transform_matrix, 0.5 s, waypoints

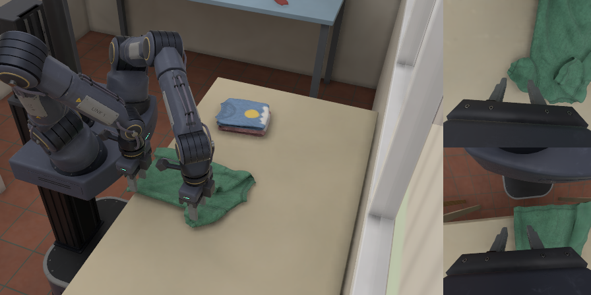R 269 -170 53, -3 7 -100, 1 100 7, 41. L 469 -212 62, 0 6 -100, 2 100 7, 45. Base. Camera 802 -975 996, -25 71 -65, 94 35 2
right matrix: -0.999 0.010 -0.031 0.269 0.008 0.998 0.069 -0.170 0.031 0.069 -0.997 0.053; gripper: 0.041
left matrix: -1.000 0.015 0.001 0.469 0.015 0.998 0.065 -0.212 0.000 0.065 -0.998 0.062; gripper: 0.045
base: 0.000 0.000 0.000

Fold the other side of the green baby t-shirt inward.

right matrix: -1.000 0.008 0.000 0.265 0.008 0.998 0.068 -0.171 0.001 0.068 -0.998 0.017; gripper: 0.042
left matrix: -1.000 0.015 0.001 0.466 0.015 0.998 0.067 -0.228 0.000 0.067 -0.998 0.017
